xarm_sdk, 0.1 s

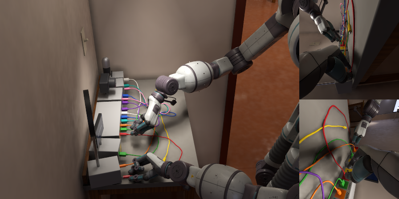R 690 87 64, 77 17 -62, -24 97 -4, 5, tips 21 40 153, 24 76 155, 9 54 93. L 641 312 16, 83 22 -51, -35 92 -16, 4, tips 19 -41 153, 24 -76 155, 9 -54 93. Base. Camera 327 1274 1084, 19 -80 -57, -98 -21 -4
right.set_servo_cartesian([690.0, 87.4, 63.9, -176.6, 51.7, -163.2])
right.set_gripper_position(33)
right.move_thumb(21.3, 40.3, 153.0)
right.move_index(23.9, 76.3, 154.9)
right.move_middle(8.8, 54.4, 92.6)
left.set_servo_cartesian([640.7, 312.1, 15.7, -162.9, 57.5, -144.9])
left.set_gripper_position(27)
left.move_thumb(19.4, -40.9, 153.2)
left.move_index(23.8, -76.0, 155.0)
left.move_middle(8.8, -54.2, 92.6)
base.move(0.0, 0.0, 0.0)

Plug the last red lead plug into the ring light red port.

right.set_servo_cartesian([691.1, 87.7, 64.4, -176.6, 51.7, -163.2])
right.set_gripper_position(32)
right.move_thumb(22.0, 40.3, 152.8)
right.move_index(23.9, 76.4, 154.9)
right.move_middle(8.8, 54.4, 92.7)
left.set_servo_cartesian([638.9, 312.0, 12.1, -162.3, 56.9, -144.3])
left.set_gripper_position(40)
left.move_thumb(34.4, -38.8, 153.7)
left.move_index(23.7, -75.6, 155.0)
left.move_middle(8.8, -54.2, 92.7)
